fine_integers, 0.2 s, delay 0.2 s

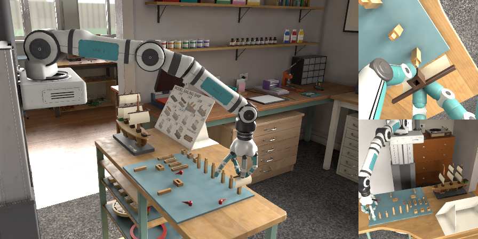R 708 -289 106, 1 0 -100, 9 -100 0, 17, tips 0 -18 147, 100 -32 139, 8 14 146, -8 14 146, -101 -33 138. Base. Camera -27 -1207 703, 42 85 -31, 90 -44 2
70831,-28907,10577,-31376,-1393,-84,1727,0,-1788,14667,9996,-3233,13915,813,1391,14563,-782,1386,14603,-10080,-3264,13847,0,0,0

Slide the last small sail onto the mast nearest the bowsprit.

68839,-23529,16779,-31556,-1521,-236,252,0,-169,13733,8906,-2915,14546,614,190,13963,-589,77,14005,-9071,-2965,14456,0,1,0
